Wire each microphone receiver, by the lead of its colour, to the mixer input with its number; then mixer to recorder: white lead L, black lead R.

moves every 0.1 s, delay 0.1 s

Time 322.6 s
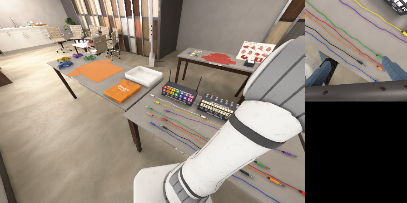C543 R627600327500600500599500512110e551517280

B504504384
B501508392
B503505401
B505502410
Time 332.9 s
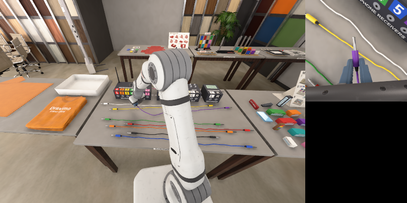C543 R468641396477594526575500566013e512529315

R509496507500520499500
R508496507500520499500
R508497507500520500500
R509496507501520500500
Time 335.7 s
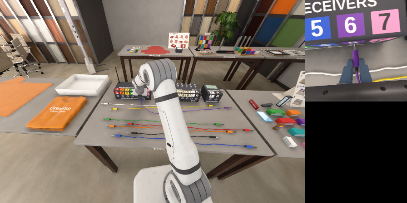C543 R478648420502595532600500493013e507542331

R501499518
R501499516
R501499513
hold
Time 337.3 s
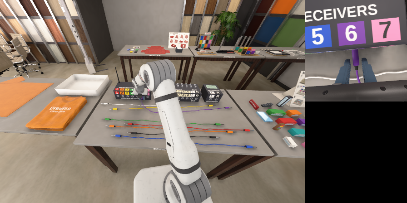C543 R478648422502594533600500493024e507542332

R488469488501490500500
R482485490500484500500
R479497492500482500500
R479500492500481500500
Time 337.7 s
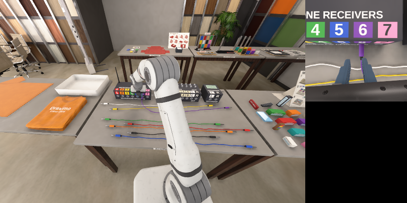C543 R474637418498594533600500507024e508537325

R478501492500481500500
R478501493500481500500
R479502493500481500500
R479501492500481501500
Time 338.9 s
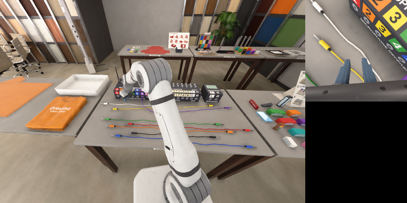C543 R447639409473594521561500579024e502540326

R479501491500481500500
R480501491500481501500
R479501491500481501500
R480501492500481500500
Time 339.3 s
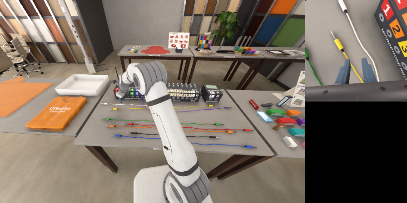C543 R438640405468594513536500593024e498542327

R480502492499481500500
R480502491499481500500
R480501491500481501500
R481501492500482501500
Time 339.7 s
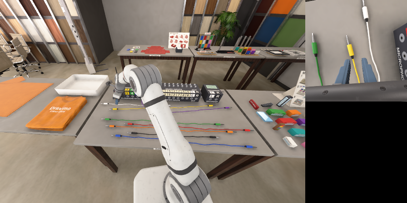C543 R428640401466594501505500600024e493547330

R488500495500489500500
hold
hold
hold
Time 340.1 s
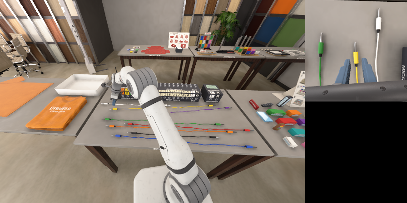C543 R424641399466594497492500600024e491549330

R501518500500502500500
R502535499500503500500
R502538499
R501528500500501500500
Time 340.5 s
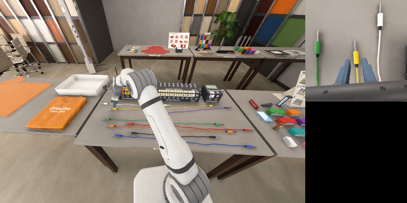C543 R424648399466594498494500600024e490551332

R501518499
R500511500
R500505500
hold
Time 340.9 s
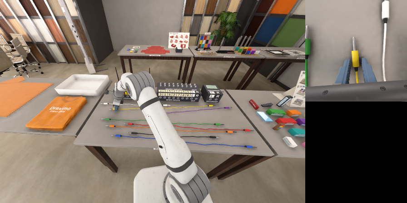C543 R424657399466594498495500600023e489555334

hold
R500502500500500500477
hold
hold
hold
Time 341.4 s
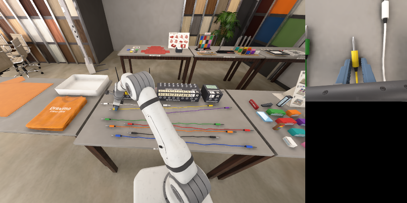C543 R424657399466594499495500600017e489555334

hold
hold
hold
hold
R501483499499502500500
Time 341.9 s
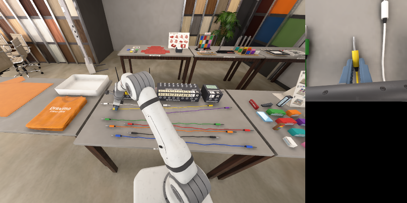C543 R424657399466594499495500600013e489555334

R502466499500504500500
R504466502500510500500
R505481502500516500500
R506493504500519499500
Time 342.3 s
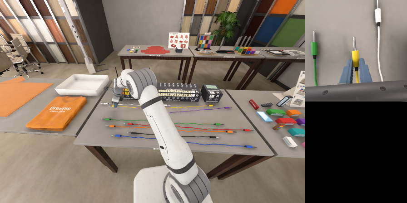C543 R425647400465594501503500600013e491550331

R507495504500519499500
R507497504500519500500
R507497504500519500500
R507497503500519500500
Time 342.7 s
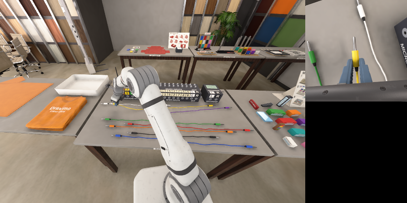C543 R428644401467594510530500595013e493546328

R507497503500519499500
R507497504500519499500
R507497504500519500500
R508497503500519500500
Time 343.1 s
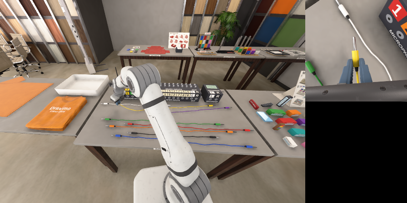C543 R431643403472594518555500583013e494544325

R508497503500519500500
R508497503500519499500
R508497503500519499500
R508497503500519500500
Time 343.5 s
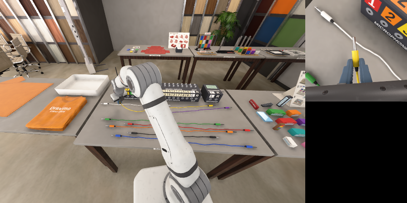C543 R434642404478594525576500565013e494542324

R508497503500519500500
R508497502500520500500
R507497502500520500500
R508497503500519499500
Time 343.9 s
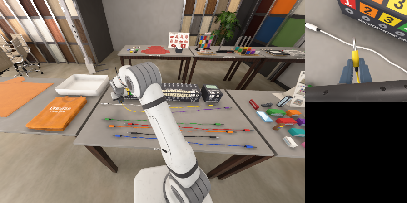C543 R438641405486594530591500541013e494541322

R508497503500519499500
R508497502500519500500
R508499503500519500500
R507505508500517500500
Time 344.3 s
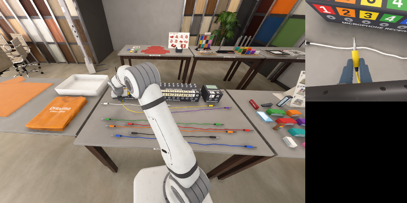C543 R441640406496594533599500514013e493541322

R506514513500513500500
R504519517500507500500
R503521516500503500500
R501514510
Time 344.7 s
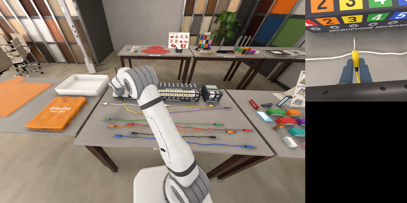C543 R443645411502594533600500495013e491546326

hold
R500499500
hold
hold
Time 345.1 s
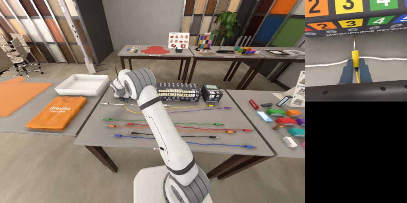C543 R444648414502594533600500494013e490549329

R500499504
R500498508
R500499510
R500500509
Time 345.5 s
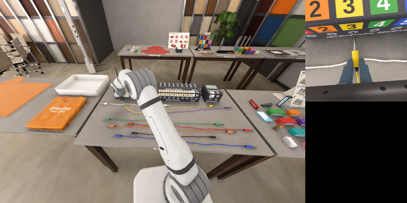C543 R444648416502594533600500494013e490550330

R501500511
R501500513
R501500515
R501500515
